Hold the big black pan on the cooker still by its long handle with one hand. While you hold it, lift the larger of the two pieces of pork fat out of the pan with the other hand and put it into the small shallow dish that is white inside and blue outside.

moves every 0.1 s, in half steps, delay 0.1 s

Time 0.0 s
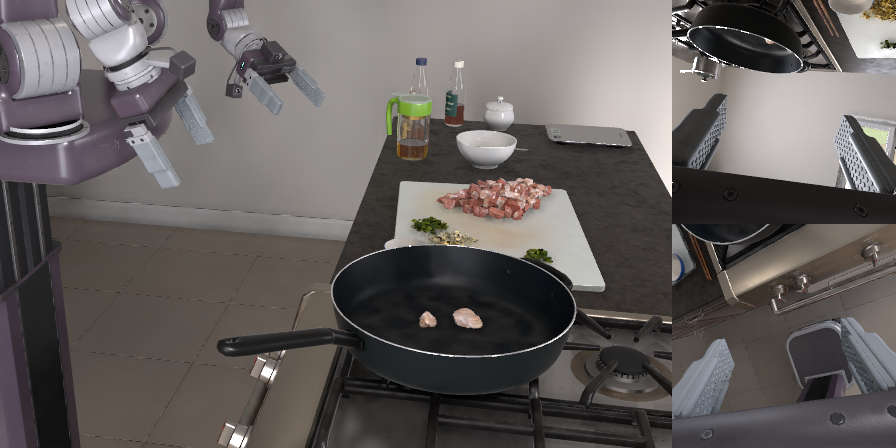C522 R453595527540590517469531410094e401488548 L488599624561550439569504572094e442502656

hold
R500504500 L500504500
R500516500e500516500 L500516500e500516500
R498530499e499534502 L500530500e498532499
R498544499e501544498 L497544501e502544501
R500550500e506544494 L497550501e507550504
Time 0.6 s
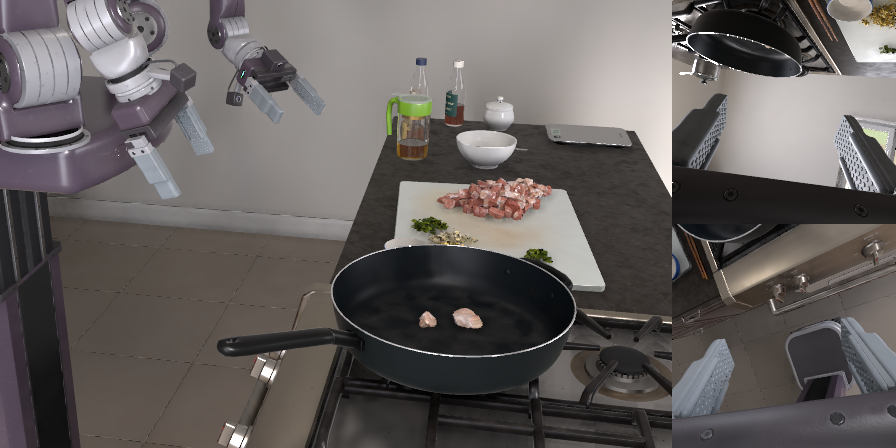C522 R453600527540590517469531410094e401491547 L488604624561550439569504572094e442506656

R499548502e505544496 L500548500e505548503
R500544500e500544500 L500544500e502544501
R498542499e499544502 L500540500e498542499
R497542501e499544502 L498542499e498542499
R499540502e499542502 L498540499e498542499
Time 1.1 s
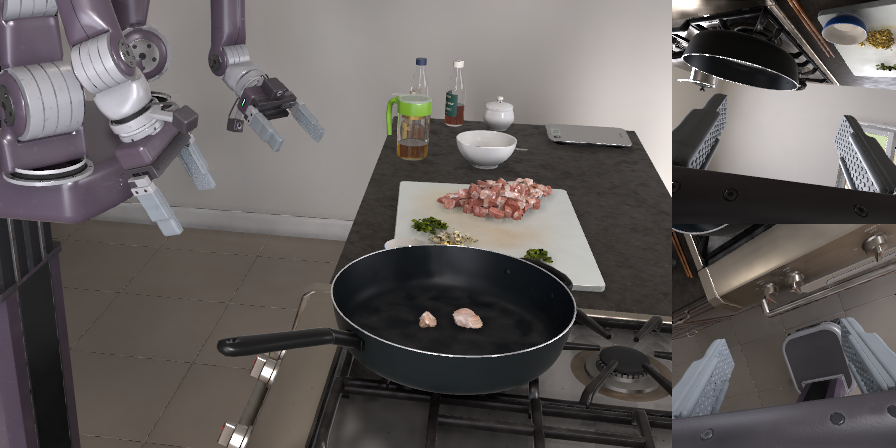C522 R453613527540590517469531410094e402504547 L488617624561550439569504572094e444519657

R500536500e495542504 L499536502e496538500
R500526500e491536509 L499526502e488528498
Le489514496
hold
hold
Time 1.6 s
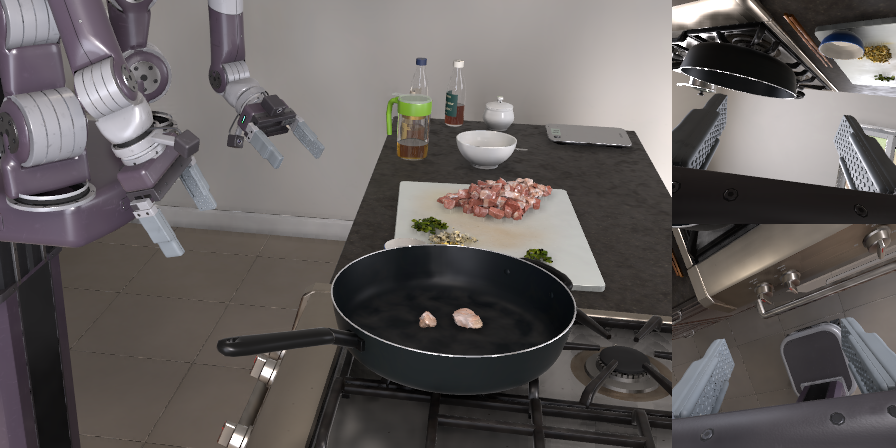C522 R453619527540590517469531410094e400513548 L488623624561550439569504572094e442527656

L500502500
hold
L501500498503502499500
R504500493496496500500 L509500484514508492500
R508502486491492500500 L520500468527518481500
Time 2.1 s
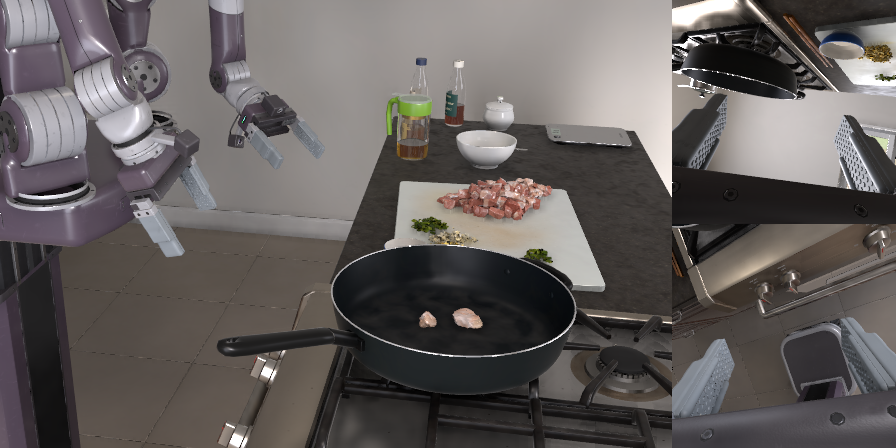C522 R453619527540590517469531410094e400513548 L489624624561551439570501571094e442527656

R513504480489488499500 L531502449542528471500
R519504474487484499500 L540502437553534463500e498496446
R525504468482478499500 L545502431557538461500e504496447
R529504466479476500500 L546502430558542462500
R530504462477474501500 L545500431557544463500
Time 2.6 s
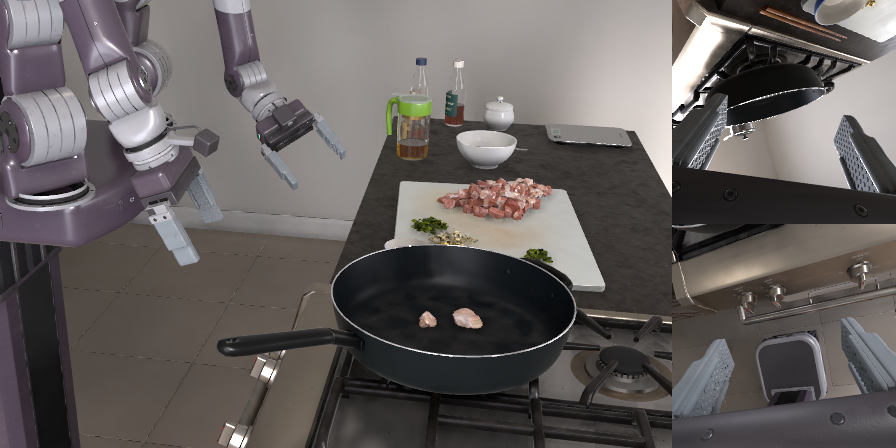C522 R458621520538592511484518403094e404514545 L499624608560557444580453538094e442526644

R532504459475472500500 L545498431557544463500
R532506459476470502500 L545500431559544464500
R533508457476470502476 L545502429558546466460
R533508457476470502500 L545502429557548468500
R532508459475470504500 L546500430557550468500
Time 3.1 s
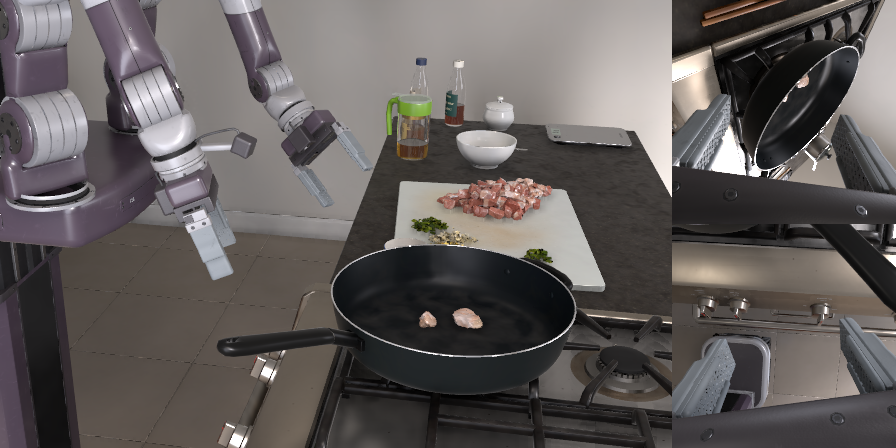C522 R467623509535594500511496401076e412516539 L512625588559565452561426473073e442529633

R532508459475470504500 L545500431556552470500
R532508459476470505500 L545502431555552471500
R531510460476472505500 L545504431555552471500
R530510462476472505500 L546504430554554473500
R529510466480474507500 L545506431553556475500
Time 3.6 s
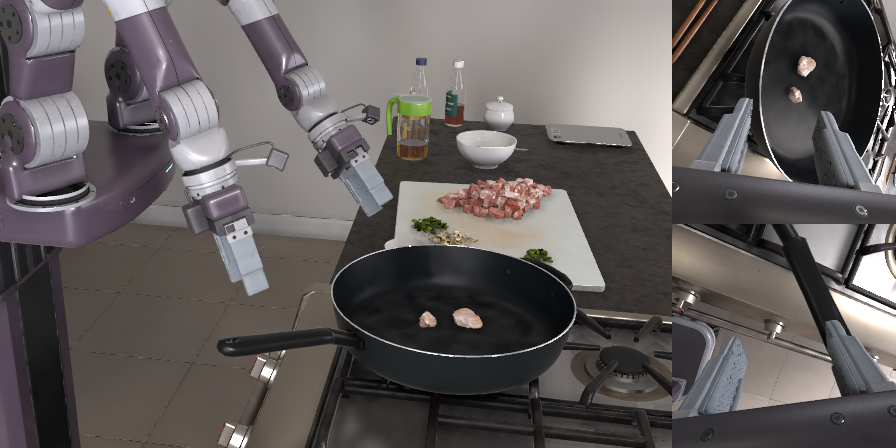C522 R477626497531594489539477411070e421519533 L524626569557573461515444418054e447537622

R524510470482476508500 L548508435553556475500
R521510475484480505500 L549512438552556477500
R516508479486484504500 L547516441548554479500
R510506487491488504500 L537514454538544485500
R507502492494492503500 L527510472526532490500
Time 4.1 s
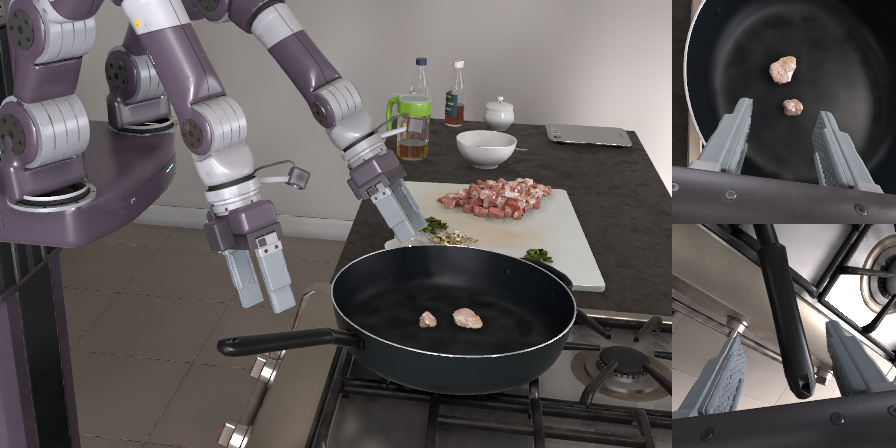C522 R483629489528594481556468424070e428523528 L536629553554578469466486407054e457548608

R501500498 L513504489513518493500
L503500499
L498498503499500497500
R498498503 L498498503
hold
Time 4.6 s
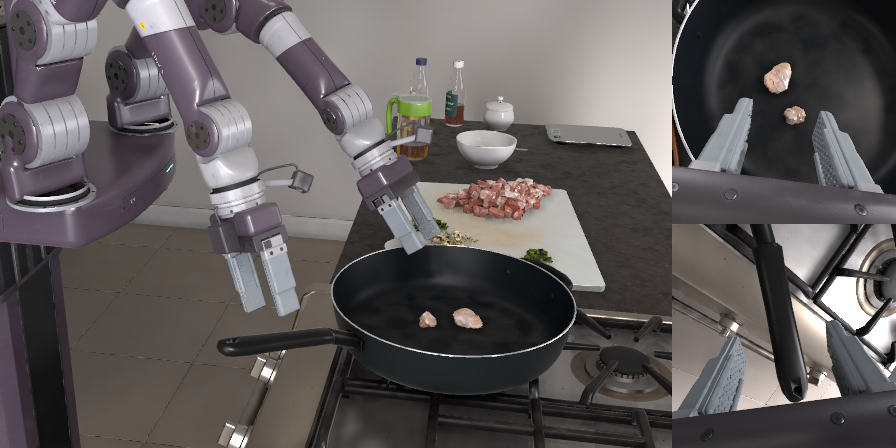C522 R484630488528594480559467427070e429524528 L539631548554579471452500412054e461552604

hold
hold
R498496503 L498496503
R497494505 L497496505
hold
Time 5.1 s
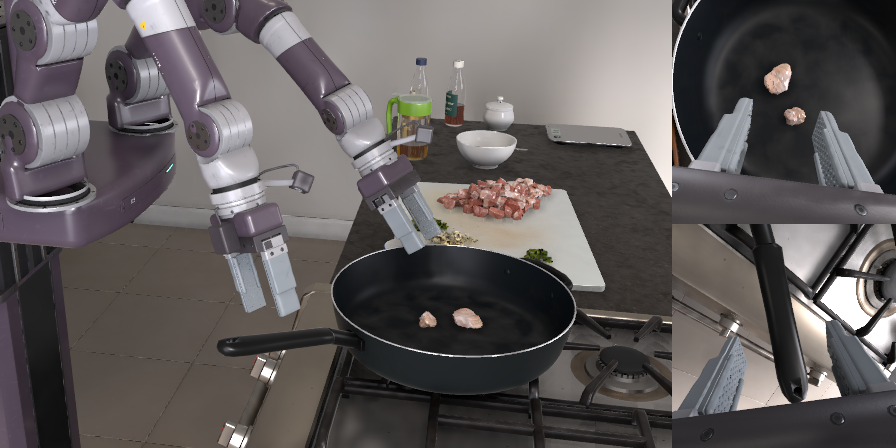C522 R484630488528594480559467427070e429524528 L540630548554579470452500412054e461552604

L498498503
hold
hold
R504518500 L507510499
R513536498 L519524495
R521548496500502500500 L532540488
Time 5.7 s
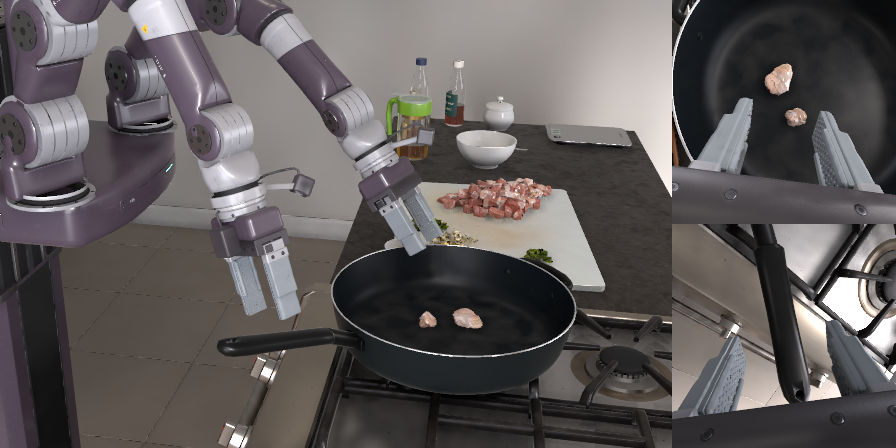C522 R484632488528594480559467427070e430525527 L541632548554579471452500412054e461553604

R523552497 L538552485
R517544498499502497500 L540554486
R512530500499502497460 L537550487
R503512502498500499460 L528536491
R498502503500500500460 L519524495
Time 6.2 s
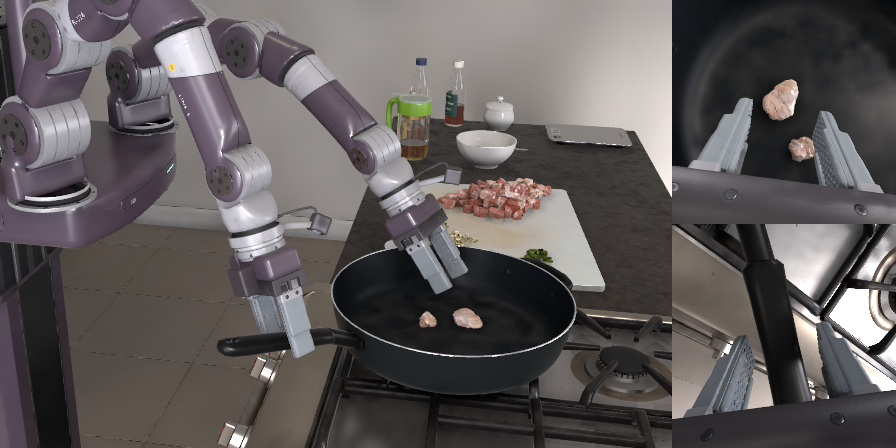C522 R490644487528594480558467426040e439533522 L551646544553579471452500412054e469569600

R498496503500500500470 L510510499
hold
hold
hold
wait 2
L505512498
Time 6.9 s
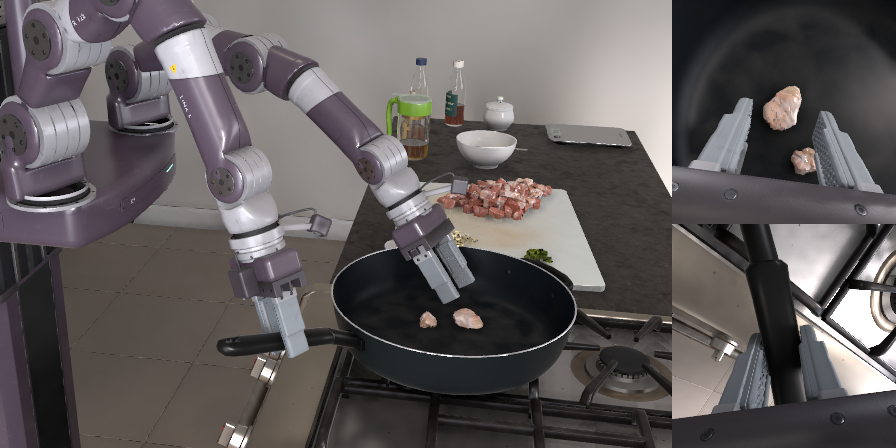C522 R489644487527594480559467426029e439534522 L553648543554579471452500412054e471575599

R499496502501502498500 L513526493
L516532493
L516530493
L515526494
L512520495
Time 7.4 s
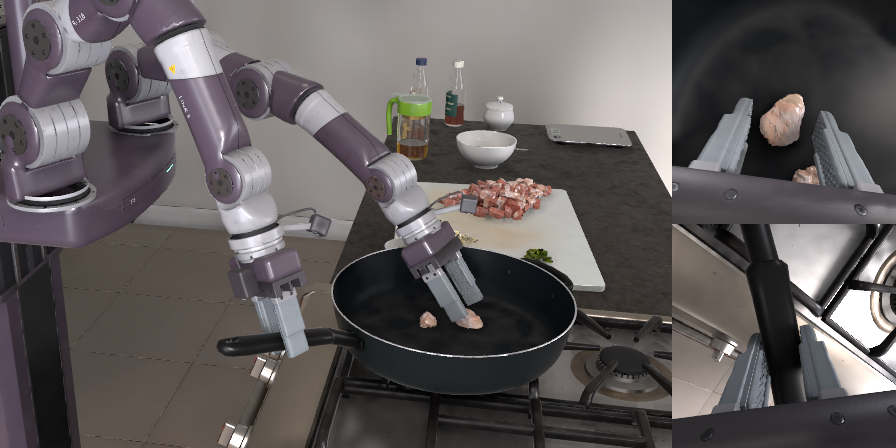C522 R489644487528594480559467427029e439533522 L557656541554579471452500412054e473585598

hold
hold
L496498503
L496498503500500500468
hold
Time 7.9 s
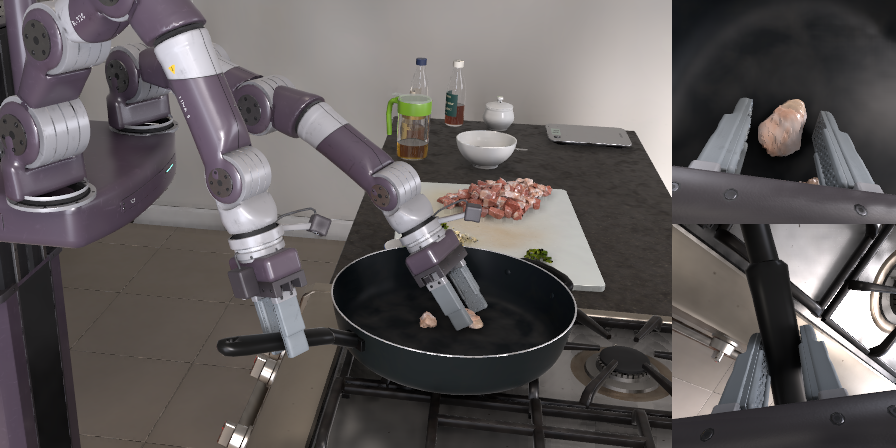C522 R489644487528594480559467427029e439533522 L558658540554579471452500412054e474592597

L498498503
hold
L498496503
L496480503
L497462505
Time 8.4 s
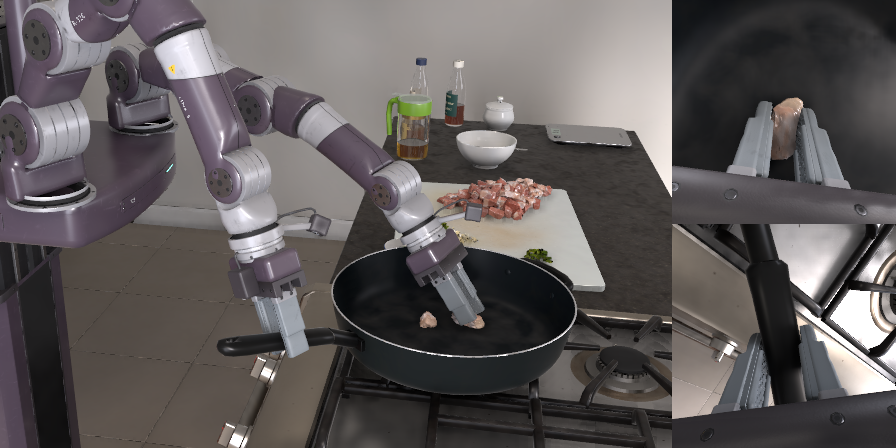C522 R489644487528594480559467427029e439533522 L559657540554579471452500412023e474592597

L496436511
L494420519
L491412529
L490418538
L491436536
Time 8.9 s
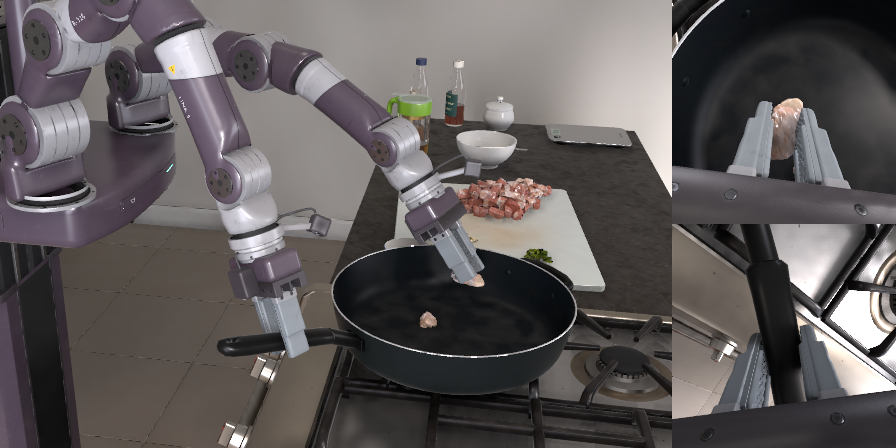C522 R489644487528594480559467427029e439533522 L558641543554579470452500412023e473574600

L492458526
L494478515
hold
hold
hold
L493494521502498501500
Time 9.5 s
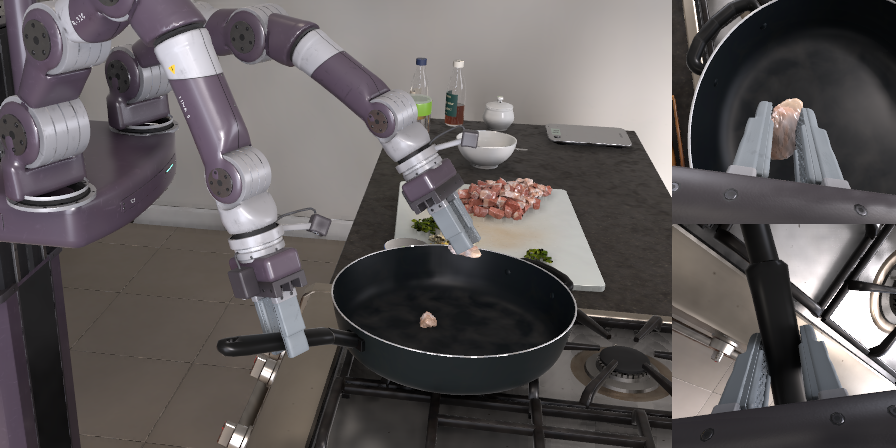C522 R489644487528594480559467427029e439533522 L556632549554579471452500412023e471563603

L485490542503494504500
L477490565502490508500
L472490583501488510500
L468492594503486511500
L467496600505486512500
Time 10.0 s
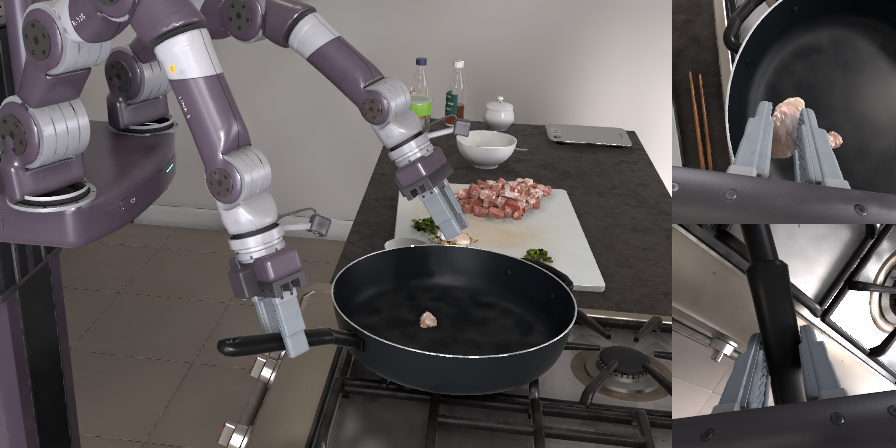C522 R489644487528594480559467427029e439534522 L553630561552582475458499409023e469554609

L466498602505486512500
L466500602504486514500
L466506602504484514500
L467516600507484513500
L468530594507486513500
